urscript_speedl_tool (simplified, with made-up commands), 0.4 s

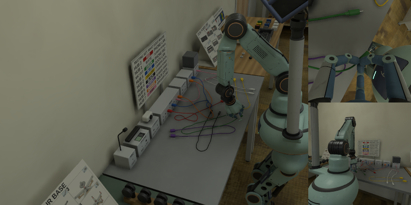R 388 1126 1477, 39 90 19, 86 -28 -43, 2, tips 0 -9 132, 8 4 128, -7 7 133. Base. Camera 1977, -5 55 83, 100 9 0

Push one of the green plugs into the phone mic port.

speedl(in_tool([-0.156, 0.055, -0.060, 0.20, 0.18, -0.99]), a=5)
rq_move(255)
set_thumb([0.000, 0.012, -0.005])
set_index([-0.016, -0.008, -0.007])
set_middle([0.013, -0.008, -0.011])
set_base([0.000, 0.000, 0.000])
